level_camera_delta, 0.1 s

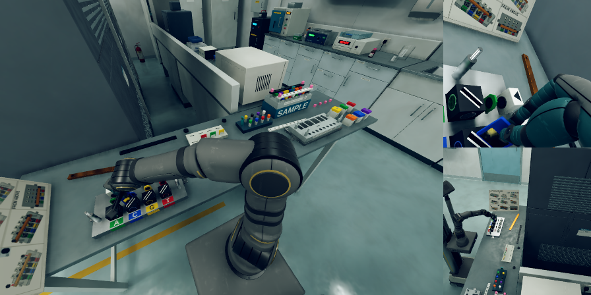R -332 472 232, -7 100 4, -92 -8 38, 0, tips 13 35 105, 13 46 106, 5 37 55. Base. Camera 584, 0 72 70, 100 0 0

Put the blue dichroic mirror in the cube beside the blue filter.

R498504498500499500500t501509497i501490497m500500500 B500500500
